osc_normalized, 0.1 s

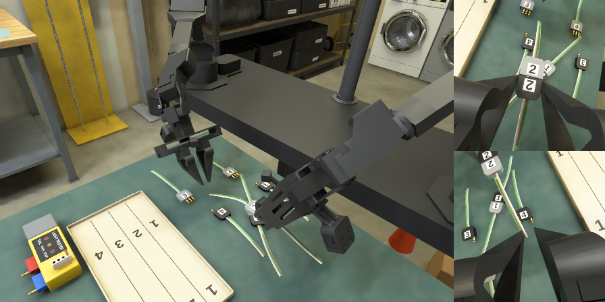R 464 10 68, 7 57 -82, 99 -14 -1, 16. L 446 172 76, 1 -52 -85, -100 -2 0, 31. Camera 790 403 518, -57 -57 -59, -71 70 2

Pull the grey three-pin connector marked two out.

[-0.057, 0.037, 0.081, 0.023, -0.006, 0.027, -0.45, -0.042, -0.059, 0.006, -0.008, 0.005, -0.022, 0.36]
